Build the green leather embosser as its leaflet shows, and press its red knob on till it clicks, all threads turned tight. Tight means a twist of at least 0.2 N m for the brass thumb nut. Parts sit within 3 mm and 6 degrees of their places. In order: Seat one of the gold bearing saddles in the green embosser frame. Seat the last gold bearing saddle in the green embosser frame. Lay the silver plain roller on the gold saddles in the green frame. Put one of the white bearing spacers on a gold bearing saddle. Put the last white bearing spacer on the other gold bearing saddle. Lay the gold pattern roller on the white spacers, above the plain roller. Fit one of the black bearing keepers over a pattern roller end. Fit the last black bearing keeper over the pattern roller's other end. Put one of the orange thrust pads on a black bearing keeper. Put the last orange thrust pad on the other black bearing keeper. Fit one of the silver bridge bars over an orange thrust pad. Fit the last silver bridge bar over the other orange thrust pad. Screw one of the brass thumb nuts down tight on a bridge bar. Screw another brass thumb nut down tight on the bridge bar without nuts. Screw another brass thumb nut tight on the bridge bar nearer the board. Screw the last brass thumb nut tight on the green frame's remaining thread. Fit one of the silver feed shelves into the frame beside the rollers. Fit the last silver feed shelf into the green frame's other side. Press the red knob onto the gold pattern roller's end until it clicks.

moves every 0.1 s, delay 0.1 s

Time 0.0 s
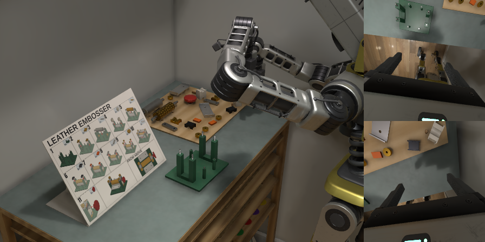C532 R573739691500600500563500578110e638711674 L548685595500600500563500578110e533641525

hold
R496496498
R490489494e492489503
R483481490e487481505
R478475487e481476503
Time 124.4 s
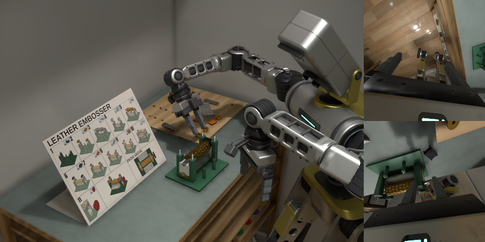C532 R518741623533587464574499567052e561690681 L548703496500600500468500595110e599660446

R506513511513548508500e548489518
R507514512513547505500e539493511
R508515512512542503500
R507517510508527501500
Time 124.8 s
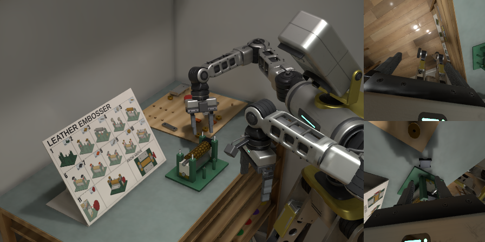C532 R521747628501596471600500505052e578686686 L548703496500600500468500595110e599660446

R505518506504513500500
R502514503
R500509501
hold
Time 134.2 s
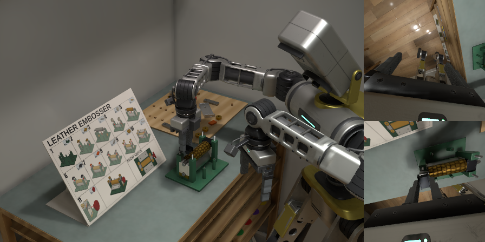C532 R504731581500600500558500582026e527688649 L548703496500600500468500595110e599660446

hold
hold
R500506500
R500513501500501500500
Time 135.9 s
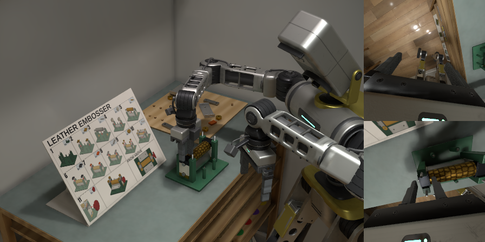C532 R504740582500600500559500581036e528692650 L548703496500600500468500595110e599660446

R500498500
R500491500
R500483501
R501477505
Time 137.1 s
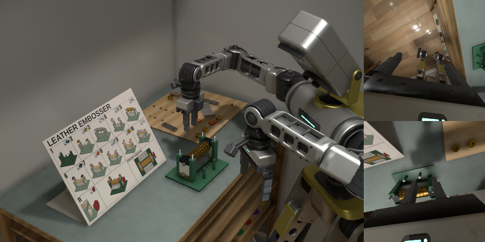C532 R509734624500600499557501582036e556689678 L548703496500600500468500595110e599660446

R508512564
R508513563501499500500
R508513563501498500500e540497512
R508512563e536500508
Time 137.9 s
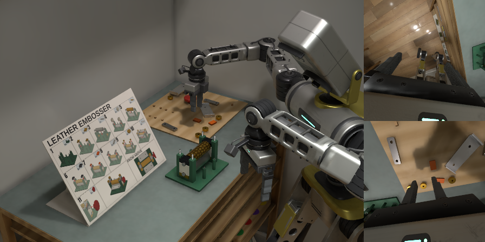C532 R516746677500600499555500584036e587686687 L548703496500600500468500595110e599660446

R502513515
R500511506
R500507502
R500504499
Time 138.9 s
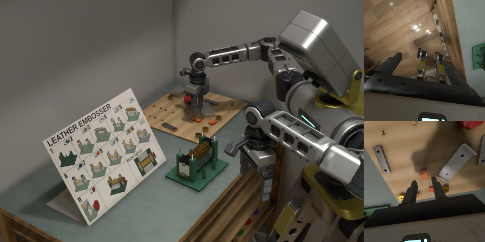C532 R516751681500600500555500584036e587686687 L548703496500600500468500595110e599660446

R499525501
R500520500
R500513500
R500508500
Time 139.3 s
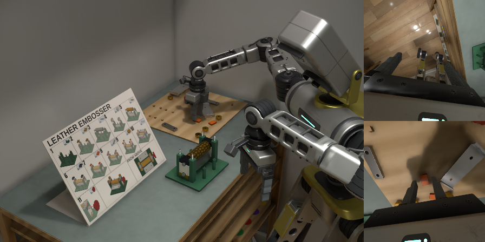C532 R516762681500600500555500584036e585686687 L548703496500600500468500595110e599660446

hold
R500501500500500500463
hold
hold
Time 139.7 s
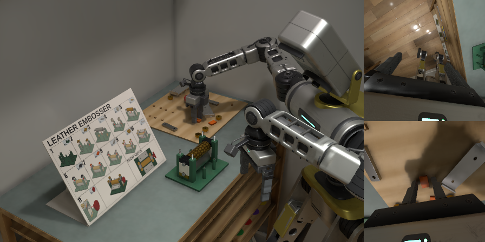C532 R516763681500600500555500584019e585686687 L548703496500600500468500595110e599660446

hold
R500498500
R500492499
R501484495e505504501
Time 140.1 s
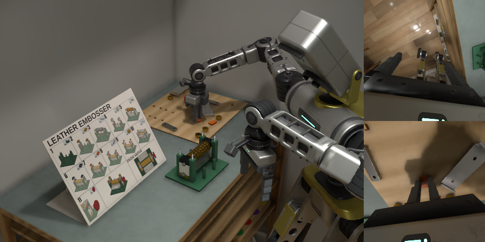C532 R516762681500600500554500584019e585686687 L548703496500600500468500595110e599660446

R502477480
R504474464500501500500
R505474453
R505475448500501499500
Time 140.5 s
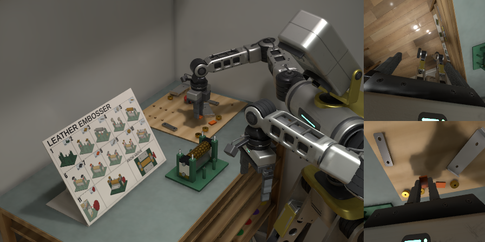C532 R518751667499600500555500583019e587687687 L548703496500600500468500595110e599659446

R506475446
R506476445499501500500
R506476445499501500500
R506476445
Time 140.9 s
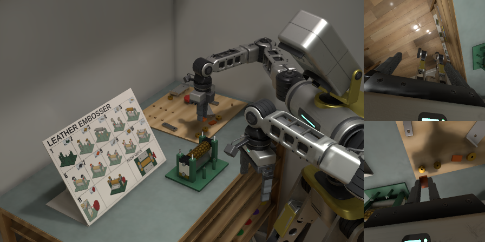C532 R521740643499600500557500582019e579687686 L548703496500600500468500595110e599659446

R505476445500501499500
R505478446
R506484449499501500500
R505491454
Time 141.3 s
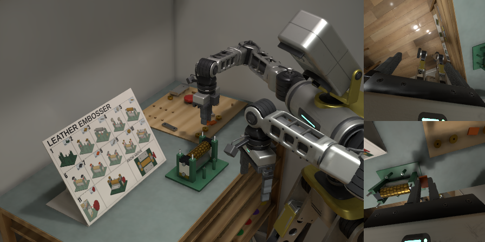C532 R523731620500600501558500582019e560688680 L548703496500600500468500595110e599659446

R503500468
R502508482
R501510493
R500508498
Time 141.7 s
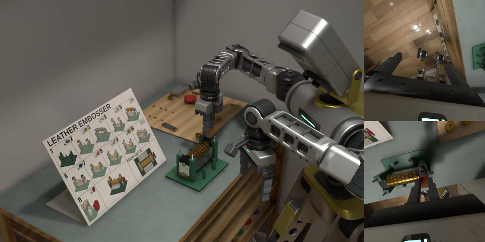C532 R525732610500600500558500582019e552689676 L548703496500600500468500595110e599659446

R500504500
hold
hold
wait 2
R500507500
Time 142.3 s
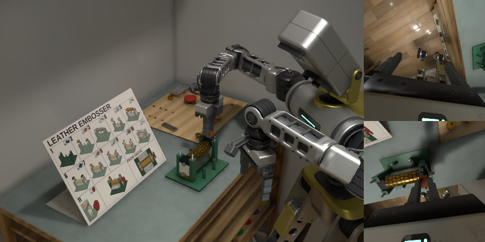C532 R525733610500600500558500582019e552690676 L548703496500600500468500595110e599659446

R500513500500499500500
R500514500
R500511500
R500508500
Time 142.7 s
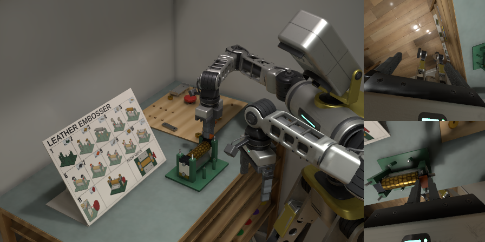C532 R525738610500600500557500582019e553690676 L548703496500600500468500595110e599659446

R500506500
R500503500
hold
hold
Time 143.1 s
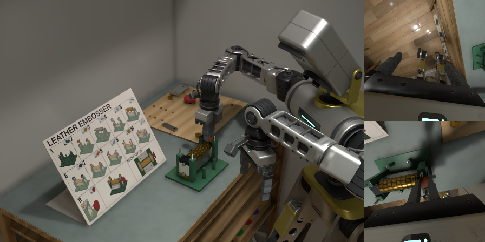C532 R525740610500600500557500582019e553691676 L548703496500600500468500595110e599659446

R500500500500500500510
hold
hold
hold
R500495500
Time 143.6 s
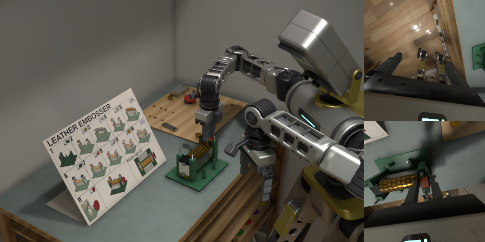C532 R525740610500600500557500582029e553691676 L548703496500600500468500595110e599659446

R500488500
R500481502500499500500
R501476506500496500500
R502480520500489500500
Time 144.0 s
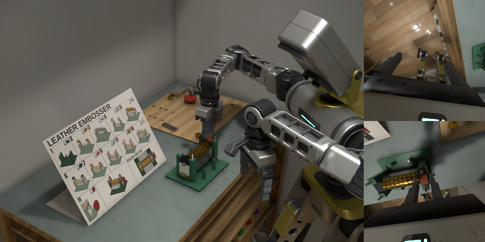C532 R525734611500600500556500583029e554689677 L548703496500600500468500595110e599659446

R505491540500480500500
R507503554500471500500e555496524
R508512558501464500500e559499519
R507515558501461500500e556500513
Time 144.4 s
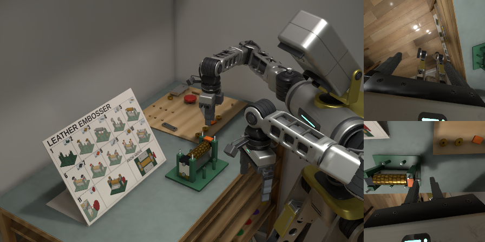C532 R527732629500600499524501597029e575688686 L548703496500600500468500595110e599660446

R507516557500460500500e551499507
R507516556500460500500e545498503
R508518558501461500500e540497500
R508518557501464500500e532498498
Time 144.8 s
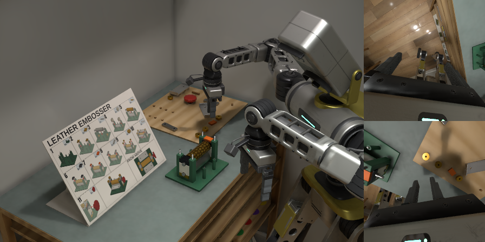C532 R530739654500600499466501594029e596687687 L548703496500600500468500595110e599660446

R507518550501472500500e524501498
R505517540501481500500
R502515525501490500500
R501513511
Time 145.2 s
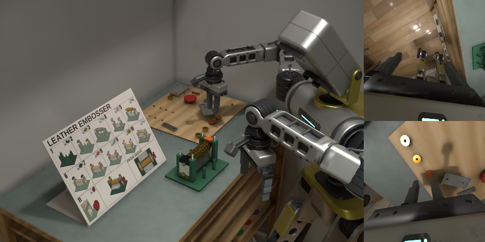C532 R532747675500600500434500575029e603687687 L548703496500600500468500595110e599660446

R500510503
R500506501
R500503500500500500500
hold
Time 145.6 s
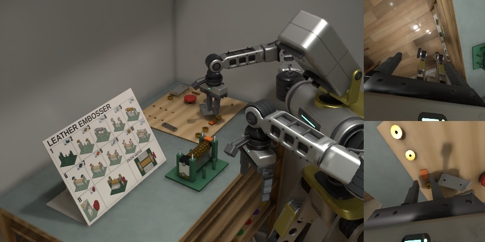C532 R532751676500600500433500575029e603687687 L548703496500600500468500595110e599660446

hold
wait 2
R499513500
R499525499500501501500
R500526499
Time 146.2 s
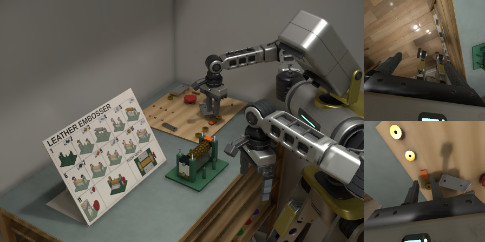C532 R532755676500600500434500575029e602687687 L548703496500600500468500595110e599660446

R500520500
R500513500
R500507500
R500503500
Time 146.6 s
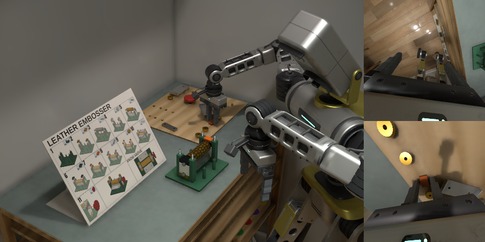C532 R532762676499600500434499575029e600687687 L548703496500600500468500595110e599660446

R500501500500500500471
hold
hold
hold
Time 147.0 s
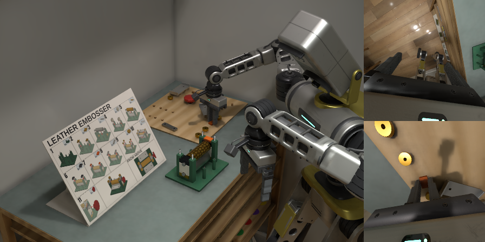C532 R532763676499600500434499575019e600687687 L548703496500600500468500595110e599660446

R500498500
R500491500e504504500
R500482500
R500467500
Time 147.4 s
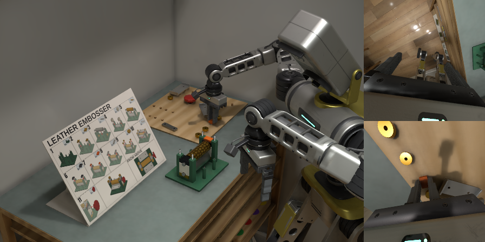C532 R532759676499600500434499575019e602688687 L548703496500600500468500595110e599659446

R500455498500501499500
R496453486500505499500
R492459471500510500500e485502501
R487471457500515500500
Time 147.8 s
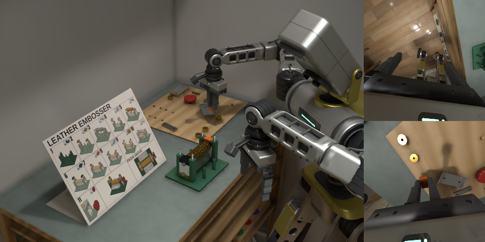C532 R530740670499600501440499580019e601687687 L548703496500600500468500595110e599660446

R484482448499519500500
R482488443499523499500
R482492442499525499500
R483493442500526500500
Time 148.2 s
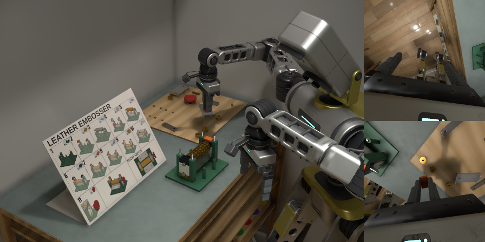C532 R523733646500600500469500595019e582687687 L548703496500600500468500595110e599660446

R483493443500527500500
R482493443499528501500
R482493444499529501500e444502476
R483492444500528500500e445499470 Le500498500
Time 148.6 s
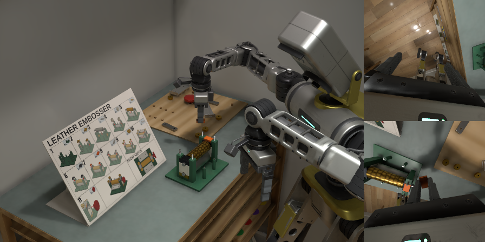C532 R516730621500600500511500599019e557689678 L548703496500600500468500595110e599660446

R483492443500526500500e447499464
R482494443499524501500e453498460
R483496444499522501500
R485500448499518500500
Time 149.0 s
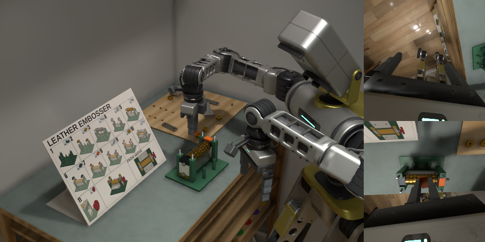C532 R508728596500600500546500589019e535688661 L548703496500600500468500595110e599659446

R487505455500514500500
R491511471500508500500
R495514485499504501500
R498512495
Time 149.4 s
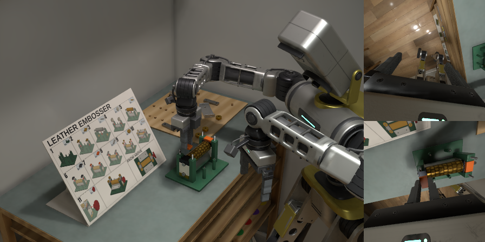C532 R504731582500600500558500582019e527690649 L548703496500600500468500595110e599659446

R499508499
hold
hold
R500500501
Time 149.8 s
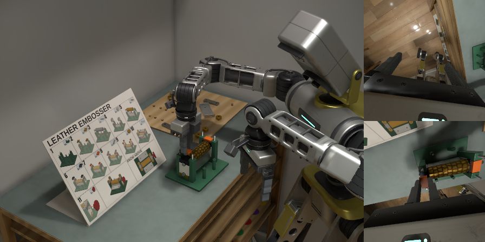C532 R504734581500600500558500581019e527690649 L548703496500600500468500595110e599659446

hold
R500500500
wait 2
R500506500500499500500
R500513501500498500500
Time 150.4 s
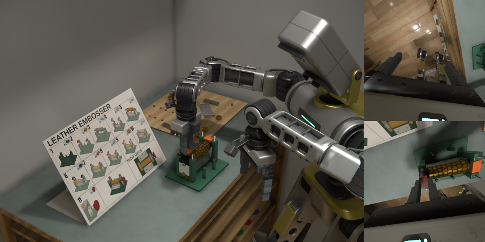C532 R504734581500600500558500582019e527691649 L548703496500600500468500595110e599659446

R500514501
R500511500
R500508500
R500506500
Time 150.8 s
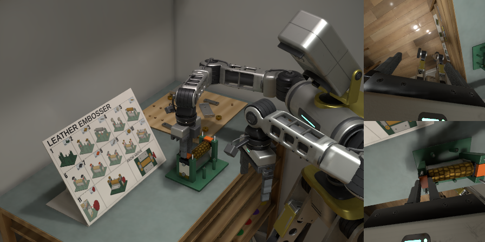C532 R504739582500600500556500583019e528693650 L548703496500600500468500595110e599659446

hold
R500501500
hold
hold
R500500500500500500510
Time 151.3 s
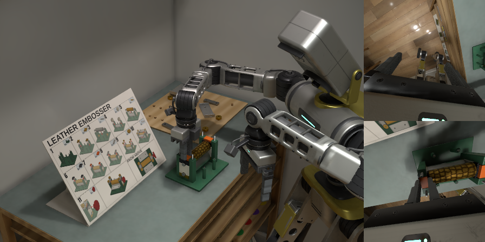C532 R504740582500600500556500583019e528693650 L548703496500600500468500595110e599659446

hold
hold
hold
R500498500
R500491500
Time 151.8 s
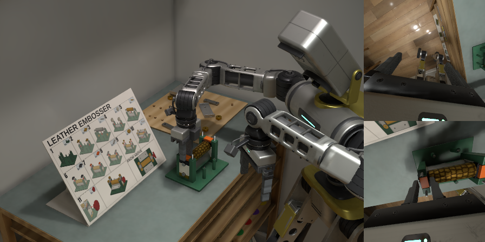C532 R504740582500600500556500583029e528693650 L548703496500600500468500595110e599659446

R500483501
R499477506
R497475515500501500506e504488509
R493484535e515491522
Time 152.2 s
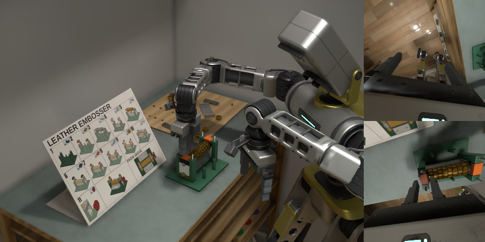C532 R504732583499600500557501582033e528689651 L548703496500600500468500595110e599659446

R490497554500502499500e525498535
R489507563500503499500e531502538
R488512564500503500500e533502535
R488514563501503500500
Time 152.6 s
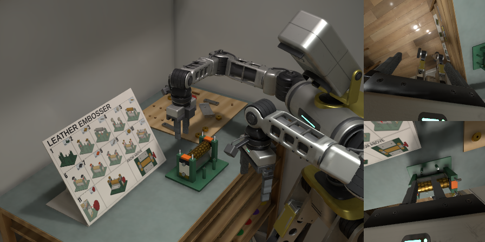C532 R499732607500600499559500580035e541689667 L548703496500600500468500595110e599660446

R488514563501503500500
R489514564500503500500
R489514564500504500500
R488514563501504500500
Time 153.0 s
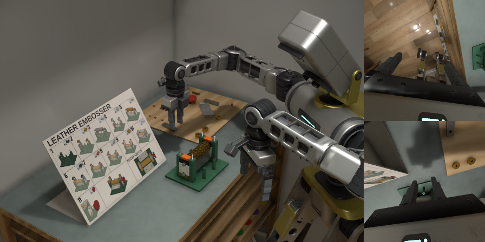C532 R494738635501600499563500577035e554690677 L548703496500600500468500595110e599660446

R488515562501503501500
R490516557
R492516549500501500500
R494515532500501500500
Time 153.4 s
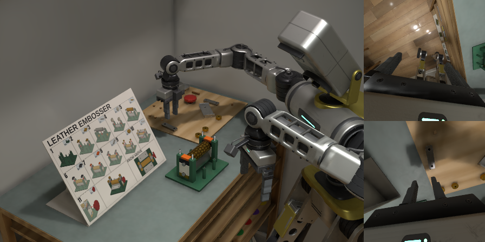C532 R489745661500600500566500575035e559690680 L548703496500600500468500595110e599660446

R496514516
R498511505
R500508501
hold
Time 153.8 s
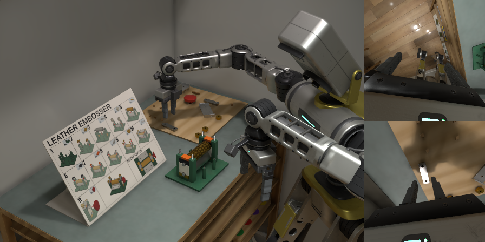C532 R488750668500600500567500575035e559691679 L548703496500600500468500595110e599660446

hold
hold
hold
hold
R499513500
